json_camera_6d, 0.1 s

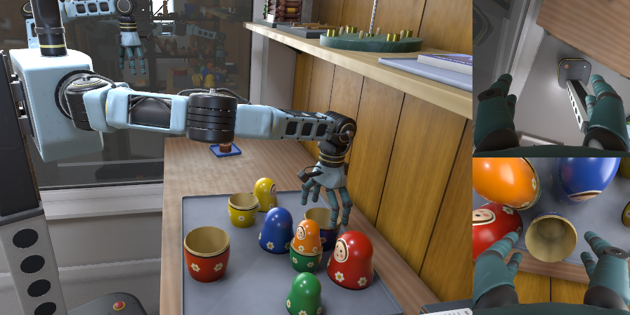R 222 133 888, -3 91 42, -45 -38 81, 98, tips 19 -57 131, 19 57 131, -19 57 131, -19 -57 131. L -395 -340 1331, -2 91 41, 58 35 -74, 112, tips 19 66 131, 19 -66 131, -19 -66 131, -19 66 131. Base. Camera 588, 2 -91 -41
{"right": {"position": [0.222, 0.133, 0.888], "rotation": [-0.892, 0.168, -0.420, -0.452, -0.383, 0.806], "gripper": 0.098, "thumb": [0.019, -0.057, 0.131], "index": [0.019, 0.057, 0.131], "middle": [-0.019, 0.057, 0.131], "ring": [-0.019, -0.057, 0.131]}, "left": {"position": [-0.395, -0.340, 1.331], "rotation": [0.815, -0.221, 0.536, 0.579, 0.350, -0.736], "gripper": 0.112, "thumb": [0.019, 0.066, 0.131], "index": [0.019, -0.066, 0.131], "middle": [-0.019, -0.066, 0.131], "ring": [-0.019, 0.066, 0.131]}, "base": [0.000, 0.000, 0.000]}

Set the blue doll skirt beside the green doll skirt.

{"right": {"position": [0.222, 0.136, 0.888], "rotation": [-0.892, 0.168, -0.420, -0.452, -0.382, 0.806], "gripper": 0.098, "thumb": [0.019, -0.057, 0.131], "index": [0.019, 0.057, 0.130], "middle": [-0.019, 0.057, 0.131], "ring": [-0.019, -0.057, 0.131]}, "left": {"position": [-0.395, -0.340, 1.332], "rotation": [0.815, -0.221, 0.536, 0.579, 0.350, -0.736], "gripper": 0.112, "thumb": [0.019, 0.066, 0.131], "index": [0.019, -0.066, 0.131], "middle": [-0.019, -0.066, 0.131], "ring": [-0.019, 0.066, 0.131]}, "base": [0.000, 0.000, 0.000]}
